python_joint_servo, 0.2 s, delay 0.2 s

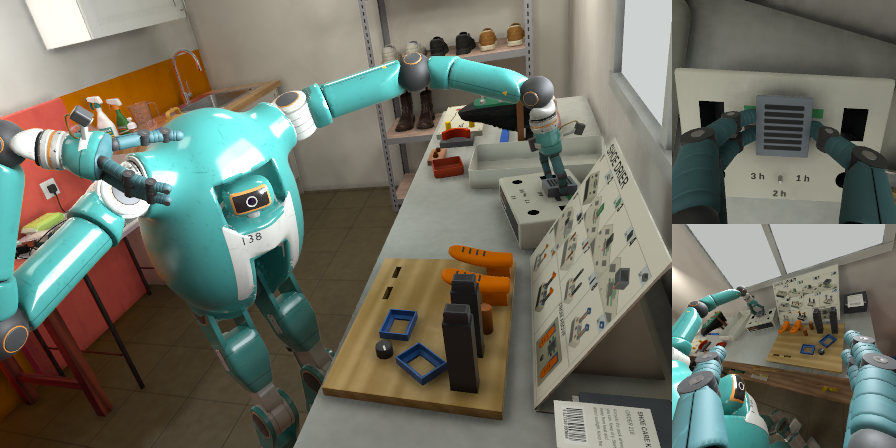R joints 37 67 48 137 -63 85 -53, 295 -225 445, 54 76 -37, 68 -65 -34, 126, tips 0 -75 146, 12 74 147, -12 74 147. L joints 93 76 -100 55 -74 65 -56, 568 573 102, 15 14 -98, 61 -79 -1, 52, tips 0 34 145, 12 -35 146, -12 -35 146. Torso joints 469. Base. Camera 1030 -527 644, -69 57 -44, 70 69 -20
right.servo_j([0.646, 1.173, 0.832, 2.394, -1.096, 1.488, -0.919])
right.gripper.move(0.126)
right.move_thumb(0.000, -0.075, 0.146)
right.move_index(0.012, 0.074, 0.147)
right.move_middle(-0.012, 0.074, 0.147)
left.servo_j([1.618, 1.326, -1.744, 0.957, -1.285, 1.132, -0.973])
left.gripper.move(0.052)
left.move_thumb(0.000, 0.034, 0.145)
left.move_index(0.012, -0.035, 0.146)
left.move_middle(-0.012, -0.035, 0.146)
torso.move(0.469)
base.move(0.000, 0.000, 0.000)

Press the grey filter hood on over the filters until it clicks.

right.servo_j([0.651, 1.179, 0.821, 2.393, -1.100, 1.481, -0.918])
left.servo_j([1.585, 1.304, -1.738, 0.929, -1.276, 1.109, -0.986])
left.gripper.move(0.037)
left.move_thumb(0.000, 0.004, 0.135)
left.move_index(0.012, -0.010, 0.140)
left.move_middle(-0.012, -0.010, 0.140)
